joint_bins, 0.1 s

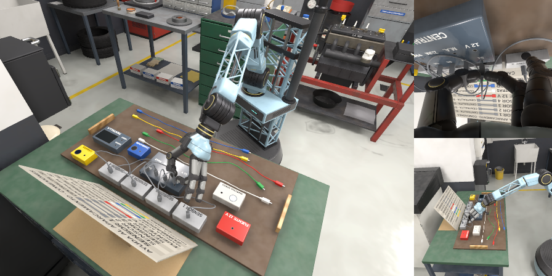R joints -27 35 11 79 -46 31 -32, 885 463 75, 69 14 -71, -15 99 5, 5, tips 0 -17 158, 30 99 175, 0 11 159, -30 95 176. Torso joints 241. Base. Camera 1082 889 704, -44 -58 -68, -83 56 5

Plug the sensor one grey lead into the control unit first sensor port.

128 128 127 129 127 127 129 0 128 128 128 128 128 128 128 128 128 128 128 128 128 128 128 128
